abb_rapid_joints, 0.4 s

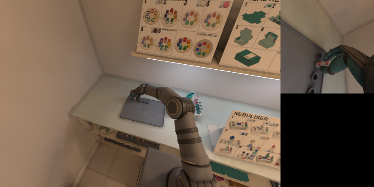R joints -19 62 27 67 -14 20 -36, 534 388 50, 16 -6 -99, 34 94 0, 22, tips 12 22 104, 20 57 105, 6 57 105. Torso joints 584. Base. Head 17 49. Camera 15 183 734, 63 19 -75, 29 -96 0
MoveAbsJ [-19.4,62.0,26.8,66.9,-13.5,20.0,-36.4], vmax, fine, tool0;
g_MoveTo 22.0;
Set_thumb [12.3,22.2,104.1];
Set_index [20.3,56.7,105.2];
Set_middle [5.5,56.8,105.5];
Set_torso [583.9];
Set_base [0.0,0.0,0.0];
Set_head [17.1,48.6];

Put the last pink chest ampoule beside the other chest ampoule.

MoveAbsJ [-19.5,62.8,26.7,66.8,-13.7,19.3,-36.5], vmax, fine, tool0;
g_MoveTo 22.3;
Set_thumb [12.4,21.3,104.7];
Set_middle [5.5,57.3,105.4];
Set_base [0.0,-0.2,0.0];
